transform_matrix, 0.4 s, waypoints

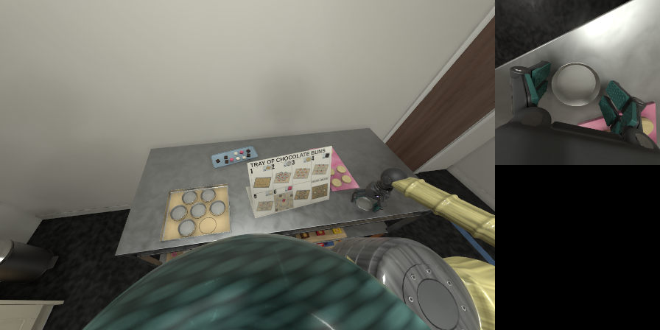R 292 -745 831, 1 -1 -100, 79 62 0, 94. Base. Head -20 50. Camera 122 -36 1626, 60 -22 -77, -34 -94 -1
matrix: -0.617 0.787 0.008 0.292 0.787 0.617 -0.007 -0.745 -0.010 0.002 -1.000 0.831; gripper: 0.094
base: 0.000 0.000 0.000
head: -0.349 0.873

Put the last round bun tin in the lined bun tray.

matrix: -0.617 0.787 0.008 0.293 0.787 0.617 -0.006 -0.745 -0.010 0.002 -1.000 0.832; gripper: 0.073
head: -0.347 0.872
